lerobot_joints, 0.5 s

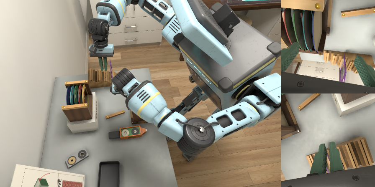R joints -16 126 47 103 -59 65 -28, 524 -290 188, 14 27 -95, 89 -46 -1, 8. L joints 126 6 -86 79 112 -78 136, 477 -107 170, -19 -37 -91, 89 -46 0, 110. Torso joints 378. Base. Camera 661 372 860, -28 -52 -81, -89 46 1
{"right_j1.pos": -16.3, "right_j2.pos": 125.5, "right_j3.pos": 47.2, "right_j4.pos": 103.0, "right_j5.pos": -58.7, "right_j6.pos": 65.2, "right_j7.pos": -27.5, "right_grip.pos": 7, "left_j1.pos": 125.6, "left_j2.pos": 5.7, "left_j3.pos": -86.4, "left_j4.pos": 79.3, "left_j5.pos": 112.4, "left_j6.pos": -77.7, "left_j7.pos": 135.7, "left_grip.pos": 100, "t1.pos": 378.5, "forward.pos": 0.0, "left.pos": 0.0, "turn_left.pos": 0.0}

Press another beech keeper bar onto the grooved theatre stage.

{"right_j1.pos": -16.6, "right_j2.pos": 125.6, "right_j3.pos": 47.3, "right_j4.pos": 102.7, "right_j5.pos": -58.5, "right_j6.pos": 65.2, "right_j7.pos": -27.8, "right_grip.pos": 8, "left_j1.pos": 125.6, "left_j2.pos": 5.5, "left_j3.pos": -86.4, "left_j4.pos": 78.7, "left_j5.pos": 112.5, "left_j6.pos": -77.8, "left_j7.pos": 135.4, "left_grip.pos": 100, "t1.pos": 378.5, "forward.pos": 10.5, "left.pos": -3.3, "turn_left.pos": -2.0}
